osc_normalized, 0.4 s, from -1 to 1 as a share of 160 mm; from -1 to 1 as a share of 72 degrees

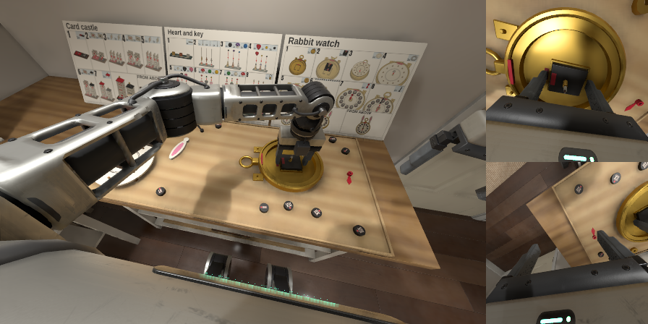R 330 -330 180, 0 0 -100, 28 96 0, 110. L 446 -83 33, 0 0 -100, 11 -99 0, 74. Base. Head 10 53. Camera 113 13 439, 59 10 -80, 17 -98 0

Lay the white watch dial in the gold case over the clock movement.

[0.000, 0.000, 0.000, 0.000, 0.000, 0.000, -1.00, -0.013, 0.131, 0.247, 0.001, 0.001, -0.075, -1.00, 0.000, 0.000, 0.000, 0.000, 0.000]
